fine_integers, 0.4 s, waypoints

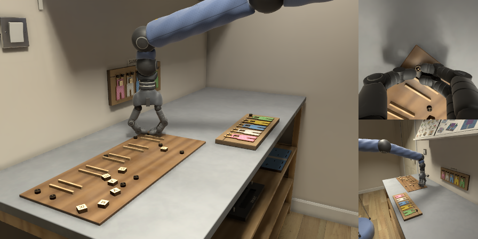R 999 -353 13, -1 0 -100, -79 -61 1, 6, tips 0 -15 158, 15 14 161, -15 13 160. Base. Camera 283 590 418, 50 -82 -28, -85 -52 1
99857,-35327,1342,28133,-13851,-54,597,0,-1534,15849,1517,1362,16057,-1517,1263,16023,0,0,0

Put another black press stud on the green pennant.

98774,-36837,4617,28130,-13864,-54,17,0,-1254,15661,1517,1002,15862,-1517,1177,15961,-1,-5,-6
